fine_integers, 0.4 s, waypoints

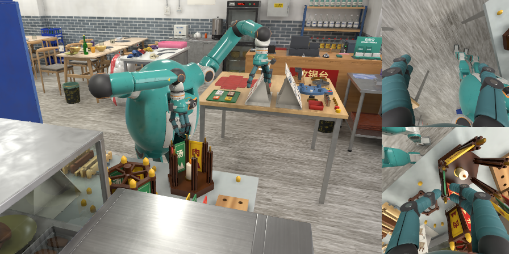R 321 -165 234, 5 0 -100, 100 2 5, 15, tips 0 -17 146, 12 16 146, -12 16 146. L 340 328 370, 0 0 -100, 0 -100 0, 126, tips 0 75 145, 12 -74 147, -12 -74 147. Base. Camera 1260 -884 756, -71 59 -39, 64 77 0
32084,-16462,23374,21738,22140,564,1499,0,-1655,14552,1151,1557,14644,-1152,1552,14608,33958,32781,36990,-31398,-1,21,12610,0,7514,14545,1151,-7406,14654,-1152,-7406,14654,0,0,0

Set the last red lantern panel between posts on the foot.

32126,-16459,23344,21741,22145,555,1527,0,-1646,14525,1152,1602,14623,-1152,1608,14623,34031,32809,36997,-31398,-3,33,12610,0,7514,14545,1152,-7406,14654,-1151,-7406,14654,5761,661,31
